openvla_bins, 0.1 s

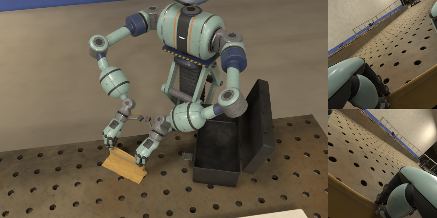R -248 178 1429, -19 80 57, -59 37 -72, 0, tips 15 39 125, 24 48 125, 6 47 125, -10 43 56. L -106 244 1360, -18 80 57, 58 -38 72, 0, tips 15 -37 125, 24 -46 124, 7 -48 126, -10 -41 57. Camera 1212, -4 -71 -71

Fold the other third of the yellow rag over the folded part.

122 130 120 125 126 134 0 128 128 128 128 128 128 128 128 128 128 128 128 122 130 120 124 125 133 0 128 128 128 128 128 128 128 128 128 128 128 128
